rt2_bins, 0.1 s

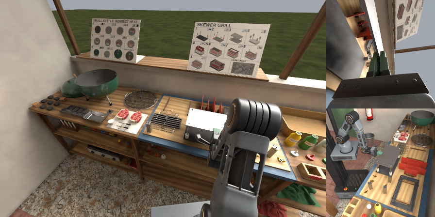R 478 -189 153, 92 -40 -3, 2 -1 100, 4. Base. Camera 25 158 718, 77 -7 -63, -9 -100 0

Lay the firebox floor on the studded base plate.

0 128 128 119 128 128 128 255 128 128 128
